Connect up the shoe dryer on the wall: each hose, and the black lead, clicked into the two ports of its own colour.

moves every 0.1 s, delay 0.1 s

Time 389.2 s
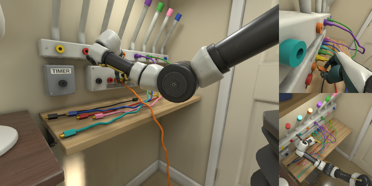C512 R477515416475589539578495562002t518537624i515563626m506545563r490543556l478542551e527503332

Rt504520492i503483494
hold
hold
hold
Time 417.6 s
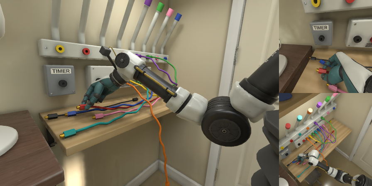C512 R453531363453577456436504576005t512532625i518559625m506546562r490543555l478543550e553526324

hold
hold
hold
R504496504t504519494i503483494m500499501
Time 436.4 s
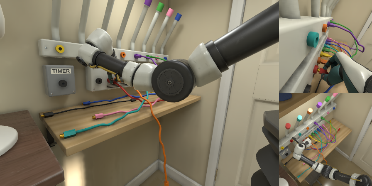C512 R470514411474587542576491564004t512532624i517556625m507545563r490543555l478542550e523502328

hold
hold
hold
hold
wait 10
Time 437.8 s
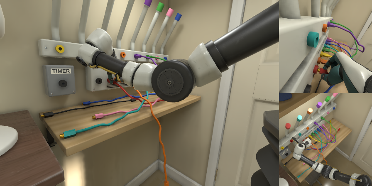C512 R470514411474587542576491564004t512532624i517556625m507545563r490543555l478542550e523502328

hold
hold
hold
hold
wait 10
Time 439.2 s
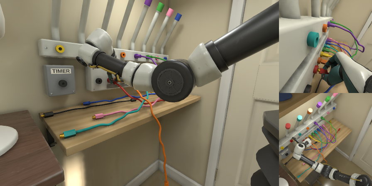C512 R470514411474587542576491564004t511532624i517556625m507545563r490543555l478542550e523502328

hold
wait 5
R501497499500500501500t513531487i504475488
R501496499501503503500t512527490i503480491
R501495499501505506500t512523492i502483493
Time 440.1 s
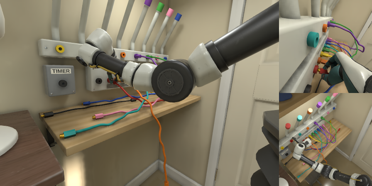C512 R470514411473586543577492563004t511532624i516557625m507545563r490543555l478542550e523502328

R501495499502508508500t512521493i502485494
R501494499502508509500t512519494i502487495
R501494499503507508500t512518494i502489496
R502494500503506506500t511517495i501490496
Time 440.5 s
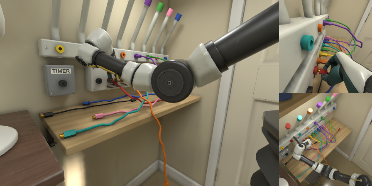C512 R469513411469582547583499556005t514532624i516558625m507545563r490543555l478542550e523502328

R502495500502504504500t508516495
Rt508515496i502489496
R500496500501501501500t507514496
Rt506513496
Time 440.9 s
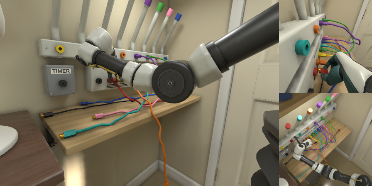C512 R470513411469581549584500553005t514532624i516559625m507545563r490543555l478542550e523502327

hold
hold
R502497499t506520493i503481492m500500501r500500501l501500501
R503498498500499500500t507529488i506472487
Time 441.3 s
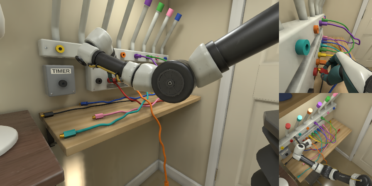C512 R470513411469581550585500553004t515532624i516559625m507545563r490543556l478542551e523503327

R503499498496495498500t507531487i506471486
R502501498492491495500t505530487m500500499
R501501499489489493500
R500501499489489493500t504530487r499500499
